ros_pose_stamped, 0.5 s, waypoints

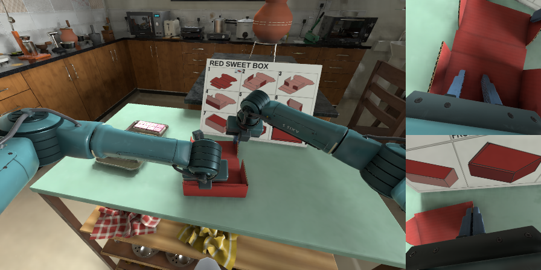R 625 -112 34, 39 8 -92, -2 -100 -9, 2. L 465 2 18, 48 0 -88, 0 -100 1, 36. Base. Camera 116 2 445, 80 2 -60, 2 -100 0
right_pose: {position: {x: 0.6255, y: -0.1122, z: 0.0344}, orientation: {x: -0.979, y: 0.017, z: -0.199, w: 0.044}}
right_gripper: {position: 0.0020}
left_pose: {position: {x: 0.4647, y: 0.0024, z: 0.0180}, orientation: {x: 0.968, y: 0.001, z: 0.250, w: 0.003}}
left_gripper: {position: 0.0361}
base: {forward: 0.0000, left: 0.0000, turn_left: 0.000}

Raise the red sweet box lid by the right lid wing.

right_pose: {position: {x: 0.5781, y: -0.1121, z: 0.0932}, orientation: {x: -0.957, y: 0.016, z: -0.286, w: 0.046}}
right_gripper: {position: 0.0000}
left_pose: {position: {x: 0.4642, y: 0.0028, z: 0.0103}, orientation: {x: 0.970, y: 0.002, z: 0.244, w: 0.003}}
left_gripper: {position: 0.0360}
base: {forward: -0.0001, left: 0.0000, turn_left: 0.000}
